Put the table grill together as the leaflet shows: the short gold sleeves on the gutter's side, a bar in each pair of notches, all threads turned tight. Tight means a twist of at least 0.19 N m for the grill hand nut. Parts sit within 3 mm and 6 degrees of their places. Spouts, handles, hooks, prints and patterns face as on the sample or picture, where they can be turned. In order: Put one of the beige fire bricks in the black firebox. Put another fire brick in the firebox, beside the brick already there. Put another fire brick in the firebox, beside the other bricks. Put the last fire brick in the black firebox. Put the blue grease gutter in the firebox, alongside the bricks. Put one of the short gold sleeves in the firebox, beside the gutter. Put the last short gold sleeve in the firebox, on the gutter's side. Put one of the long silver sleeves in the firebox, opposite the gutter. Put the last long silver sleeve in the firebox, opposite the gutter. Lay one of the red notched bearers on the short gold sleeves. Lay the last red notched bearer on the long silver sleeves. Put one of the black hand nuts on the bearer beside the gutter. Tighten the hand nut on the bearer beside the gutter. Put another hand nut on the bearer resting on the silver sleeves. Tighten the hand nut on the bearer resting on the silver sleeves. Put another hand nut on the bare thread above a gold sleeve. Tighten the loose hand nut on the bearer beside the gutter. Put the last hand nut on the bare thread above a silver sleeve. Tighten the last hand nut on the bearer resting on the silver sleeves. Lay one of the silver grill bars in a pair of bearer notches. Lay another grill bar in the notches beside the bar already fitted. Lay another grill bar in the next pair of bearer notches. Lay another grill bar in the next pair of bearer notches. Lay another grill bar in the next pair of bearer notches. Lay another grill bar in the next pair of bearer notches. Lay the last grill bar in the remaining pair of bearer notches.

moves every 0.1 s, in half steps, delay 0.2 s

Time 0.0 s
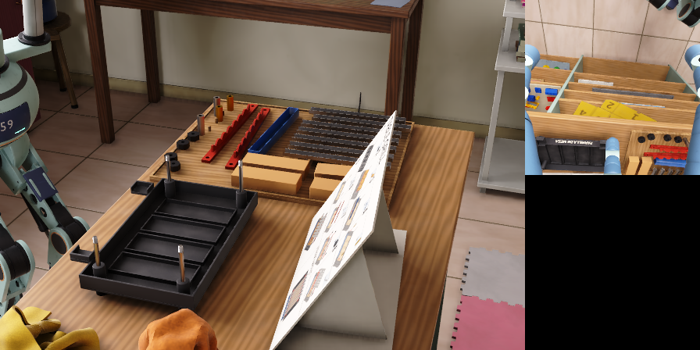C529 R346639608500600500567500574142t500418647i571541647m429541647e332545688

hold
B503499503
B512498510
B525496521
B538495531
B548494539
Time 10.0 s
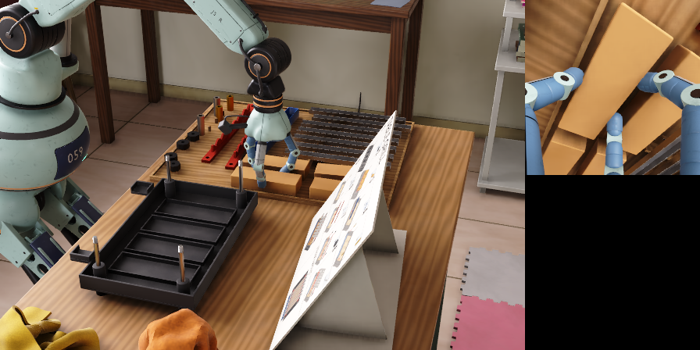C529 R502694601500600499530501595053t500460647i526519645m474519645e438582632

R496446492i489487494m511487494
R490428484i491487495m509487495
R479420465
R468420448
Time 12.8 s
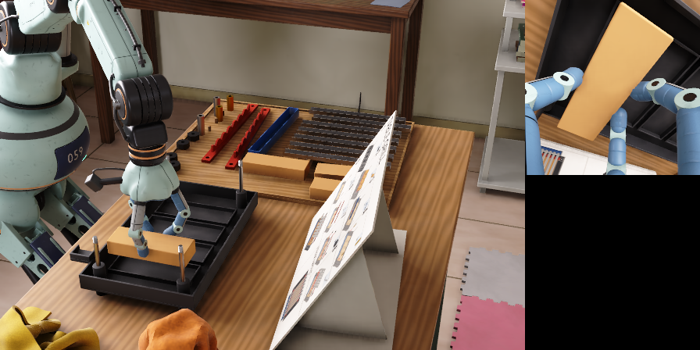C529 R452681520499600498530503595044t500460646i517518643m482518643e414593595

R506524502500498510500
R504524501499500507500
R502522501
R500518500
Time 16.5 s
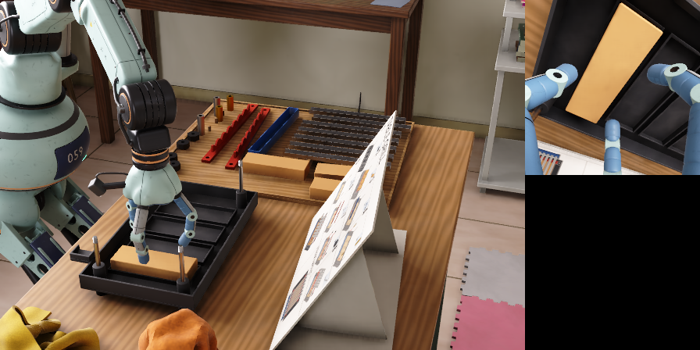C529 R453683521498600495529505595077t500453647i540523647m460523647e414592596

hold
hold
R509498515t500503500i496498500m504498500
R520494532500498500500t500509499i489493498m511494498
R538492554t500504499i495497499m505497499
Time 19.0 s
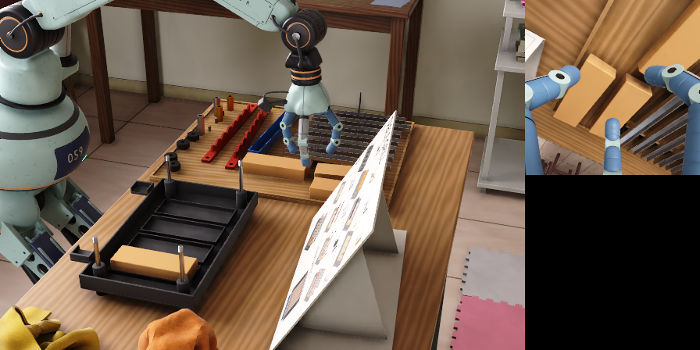C529 R525679598506599492523507597071t500456646i538522646m462522646e445591634

R528526520500498497500
R511518506
R503506503
hold
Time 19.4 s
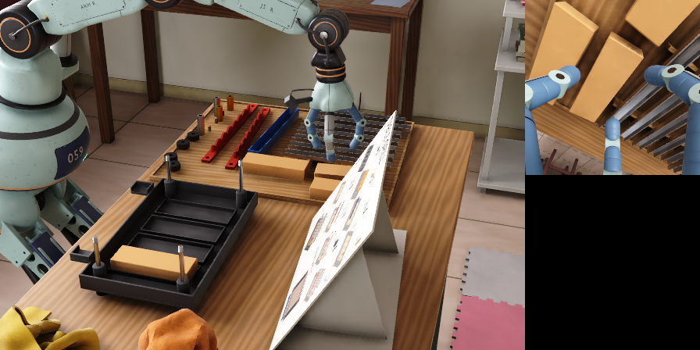C529 R537683606507599491522507597071t500456646i538522646m462522646e451602638

R500500500
R500504500
R500518500
R500532500
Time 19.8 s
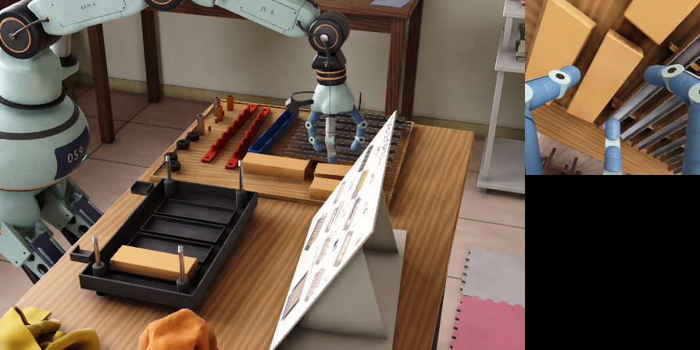C529 R537683607508599491521507597071t500456646i538522646m462522646e451603638

R500540500
R500538500
R500532500
R500524500
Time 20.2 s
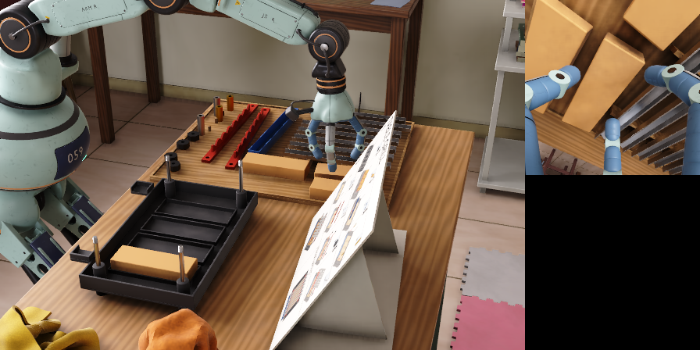C529 R537689607508599491521507597071t500456646i538522646m462522646e452605637

R500514500
hold
hold
hold
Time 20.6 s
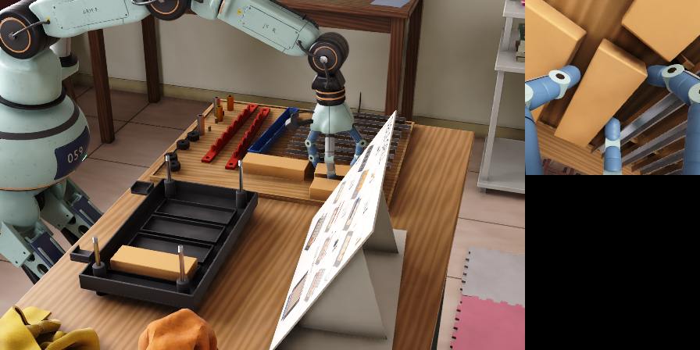C529 R537695607508599491521507597071t500456646i538522646m462522646e453608637

Rt500512500i490494500m510494500
hold
Rt500505500i497498500m510494500
Rt500505499i496496499m504496499
Rt500513496i486490495m512491495
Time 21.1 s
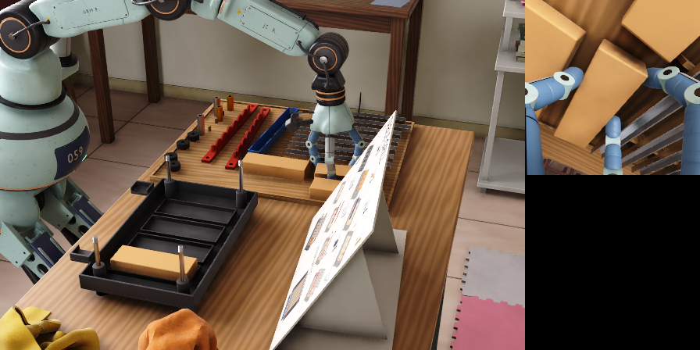C529 R537694607508599491521507597062t500461647i533520647m467520647e453607637

Rt500522492i477485490m521486490
Rt500523492i477484490m522485490
Ri484485492m516485492
Ri491486495m509486495
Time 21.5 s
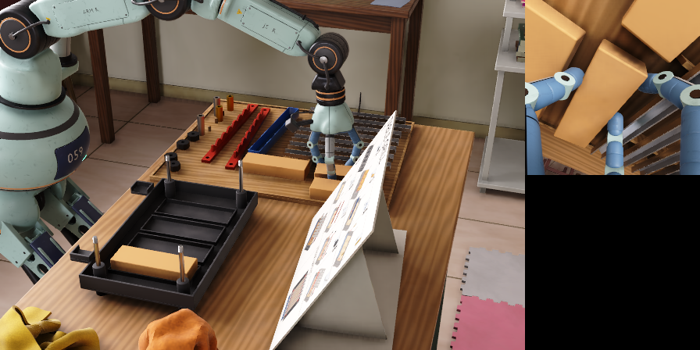C529 R537695607508599491521507597055t500461647i527520645m473520645e453608637

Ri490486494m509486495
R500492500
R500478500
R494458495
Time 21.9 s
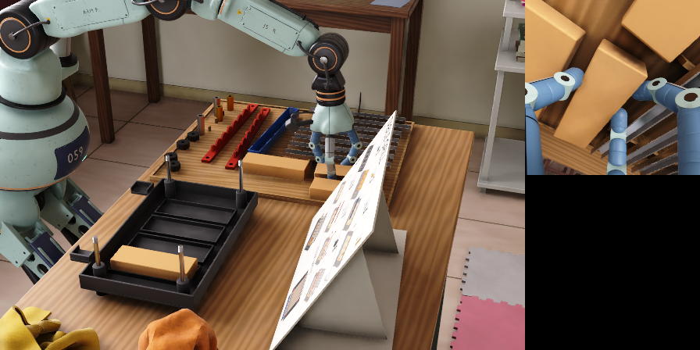C529 R537695607508599491521507597044t500461647i518519643m482519643e453608637

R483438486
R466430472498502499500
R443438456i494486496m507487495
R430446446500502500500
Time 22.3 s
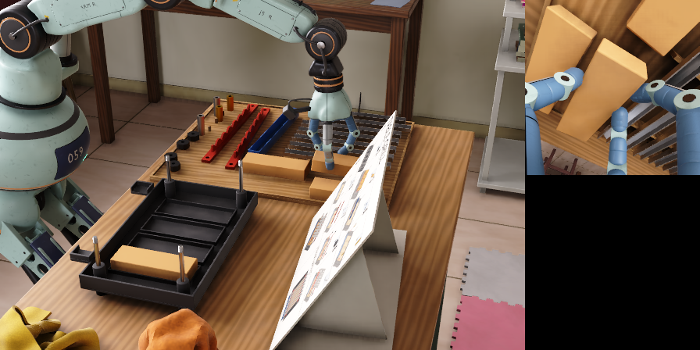C529 R536687605508599491521507597042t500461647i515519642m484519643e451602637

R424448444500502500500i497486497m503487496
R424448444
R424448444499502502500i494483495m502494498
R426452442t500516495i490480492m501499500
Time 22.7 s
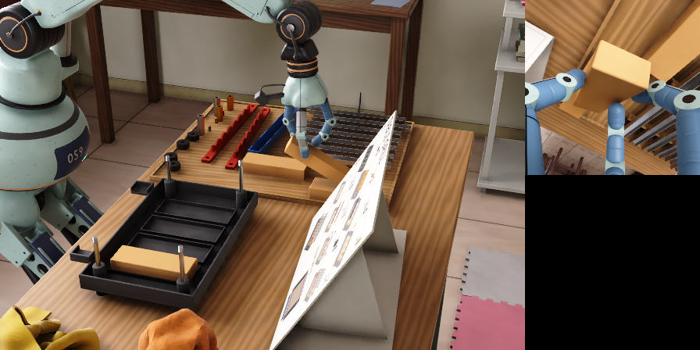C529 R520673593509599491523507597035t500464646i517521643m488509639e441585634

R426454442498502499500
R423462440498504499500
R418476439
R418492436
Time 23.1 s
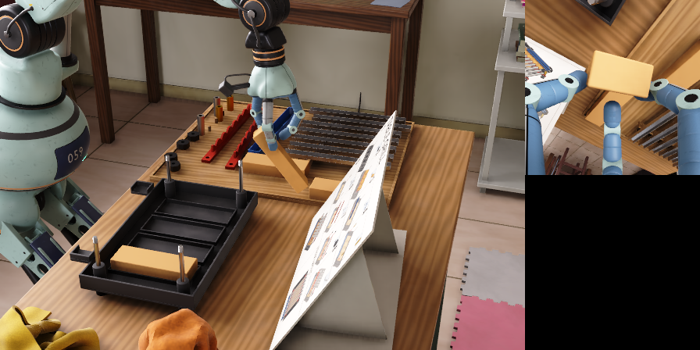C529 R506664582509599490524507597034t500466646i518521644m489506639e430573631

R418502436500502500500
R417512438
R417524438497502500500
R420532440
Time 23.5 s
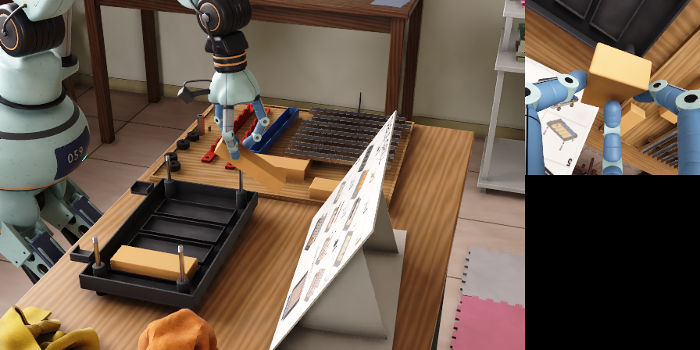C529 R486662567510599490526507596033t500465646i516521642m489506639e421567627

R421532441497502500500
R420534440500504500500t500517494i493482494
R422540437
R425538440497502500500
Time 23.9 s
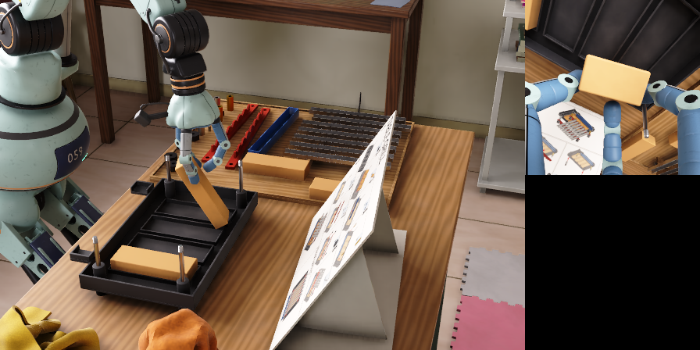C529 R468668554510599489528508596033t500465646i516521642m489506639e415566622

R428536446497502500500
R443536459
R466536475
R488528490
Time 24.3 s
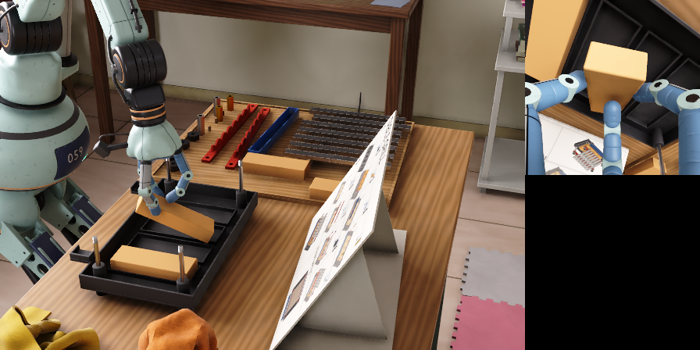C529 R454676542510599488529508595033t500466646i517521642m489506639e410569614

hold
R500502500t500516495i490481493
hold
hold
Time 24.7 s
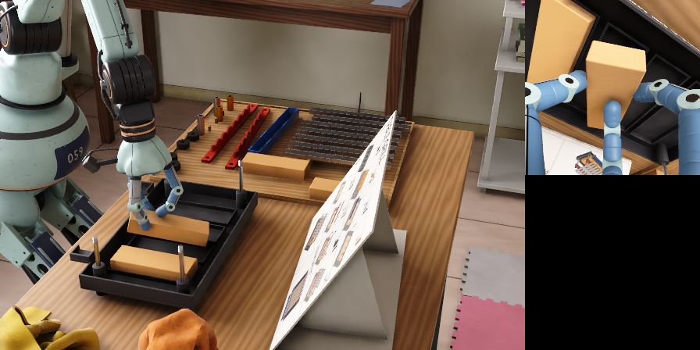C529 R450681539510599488529509595033t500466646i518521642m489506639e410571610

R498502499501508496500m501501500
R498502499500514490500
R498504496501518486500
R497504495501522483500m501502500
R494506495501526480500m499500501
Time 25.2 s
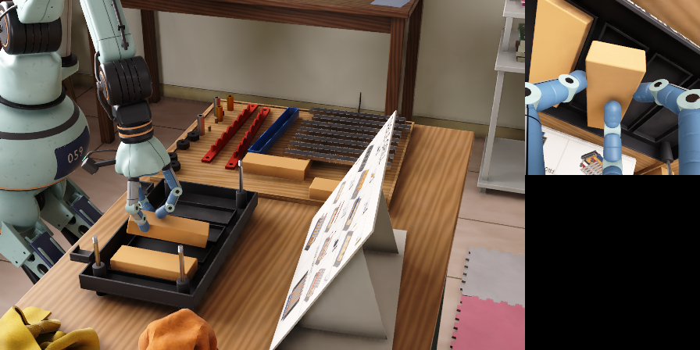C529 R450682539513598488534507594033t500466646i518521642m490506639e409571610

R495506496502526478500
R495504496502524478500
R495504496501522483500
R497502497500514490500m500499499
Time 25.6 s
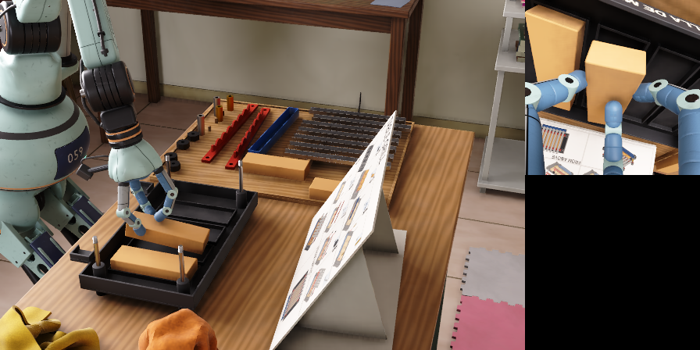C529 R449683538525596486551500586033t500466646i517521642m490507639e406570609

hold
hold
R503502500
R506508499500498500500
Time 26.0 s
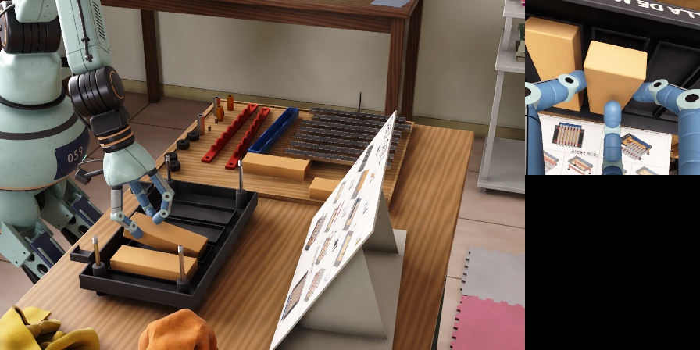C529 R449684537532593483560494580033t500466646i517521642m489506639e405569609

R507512498
R504514498
R500516500
R497516503
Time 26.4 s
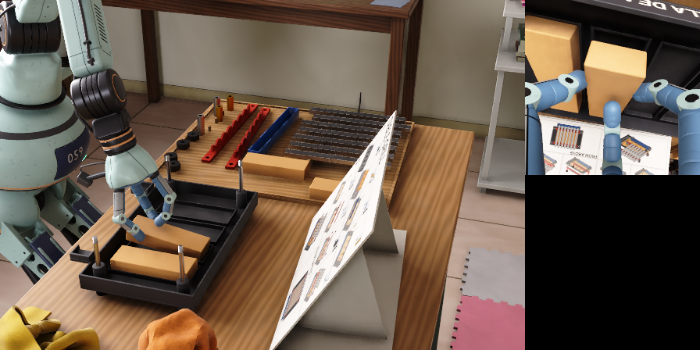C529 R450685537532593483559494581033t500466646i517521642m489506638e406570608

R496514502
R496512502
R497508500
hold
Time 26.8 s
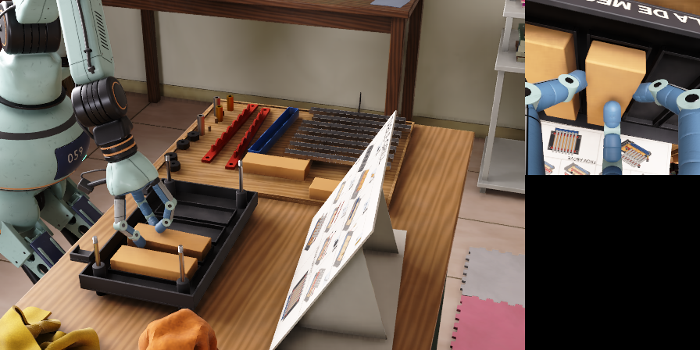C529 R450688537532593483559494581033t500466646i517521642m489506638e406572607

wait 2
Rt500508498i494492497
Rt500499500i499500500
Rt500498500i502501500m498501500
Rt500496500i504501501m496502501
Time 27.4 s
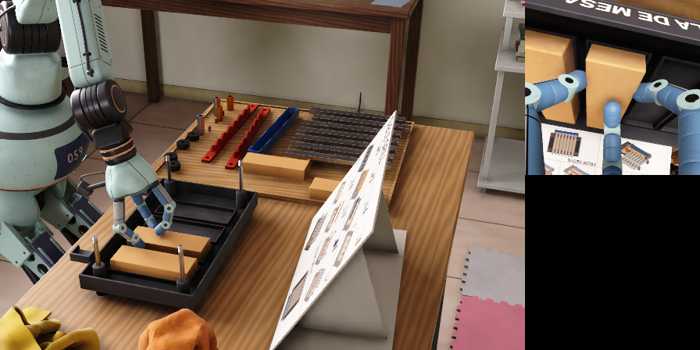C529 R449690537532593483559494581033t500466646i517521642m489506638e406572607

Rt500495500i508501502m487507504
Rt500495500i512499503m484510506
Ri511498503m485509506
Rt500496501i508497502m489507504
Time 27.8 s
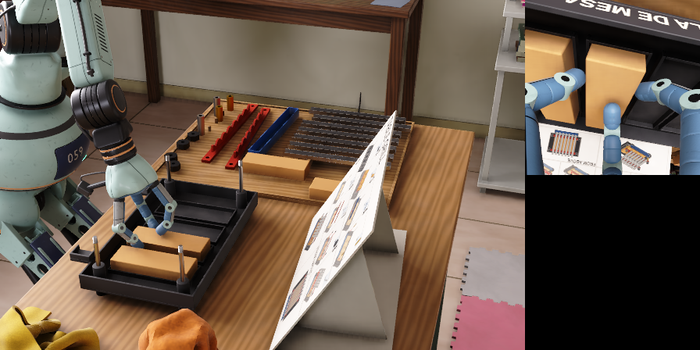C529 R449690537532593483559494581042t500461646i521523643m485508640e406572607

hold
Rt500496501m496502501
Rt500496501i502500501
Rt500495501i503500501
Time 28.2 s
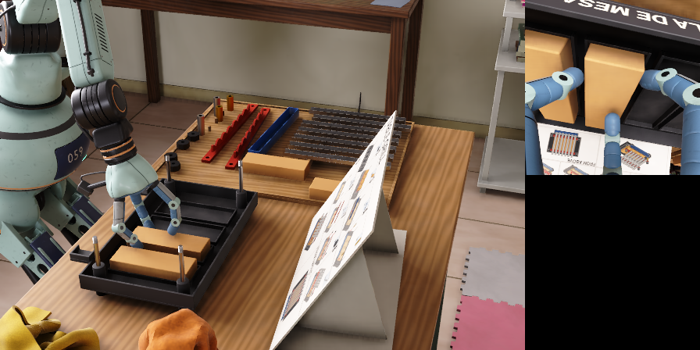C529 R449690537532593483559494581059t500460646i532520646m469518646e406572607

R500494497
R500482497m499501500
R498470499
R500466500t500497500i500500499
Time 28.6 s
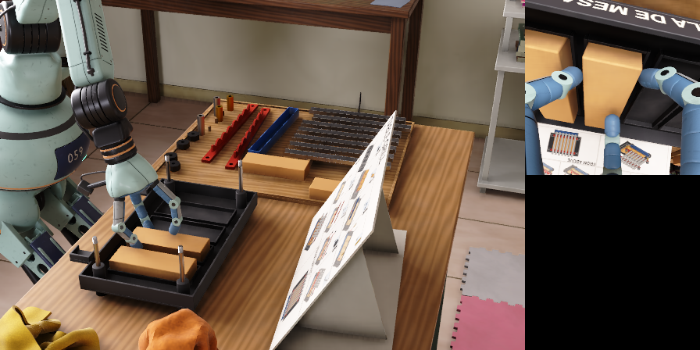C529 R449689537532593484559494581062t500459647i533519647m467519646e406572607

R500474500t500501499
Rt500506499
Rt500506500
R500500500
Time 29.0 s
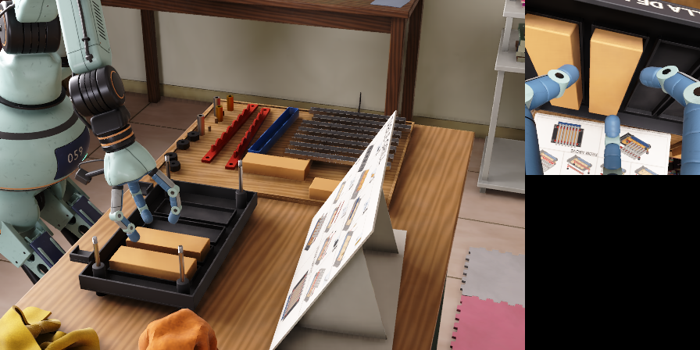C529 R449683537532593483559494581065t500455647i534519646m466519646e405569609

hold
R508498506t500493500i506504500m493504500
R520496519499498502500
R541492536499494504500
